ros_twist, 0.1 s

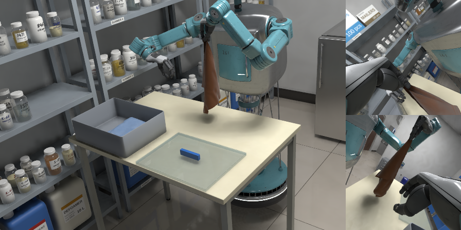R 456 -175 244, -12 36 -92, 13 93 35, 31, tips 15 24 124, 21 70 125, 4 70 125. L 379 17 423, -11 -24 -96, 39 88 -26, 0, tips 8 -53 121, 20 -38 121, 6 -58 131. Base. Camera 1858 1116 953, -66 -61 -44, -63 76 -12

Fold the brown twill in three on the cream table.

right_twist: {linear: {x: 0.003, y: 0.099, z: -0.002}, angular: {x: -0.25, y: 0.28, z: 0.33}}
right_gripper: {position: 0.032}
right_thumb: {thumb_x: 0.000, thumb_y: 0.000, thumb_z: 0.000}
right_index: {index_x: 0.000, index_y: 0.000, index_z: 0.000}
right_middle: {middle_x: 0.000, middle_y: 0.000, middle_z: 0.000}
left_twist: {linear: {x: -0.040, y: -0.030, z: -0.001}, angular: {x: 0.00, y: 0.00, z: -0.44}}
left_gripper: {position: 0.000}
left_thumb: {thumb_x: 0.000, thumb_y: 0.000, thumb_z: 0.000}
left_index: {index_x: 0.000, index_y: 0.000, index_z: 0.000}
left_middle: {middle_x: 0.000, middle_y: 0.000, middle_z: 0.000}
cmd_vel: {linear: {x: 0.000, y: 0.000}, angular: {z: 0.00}}
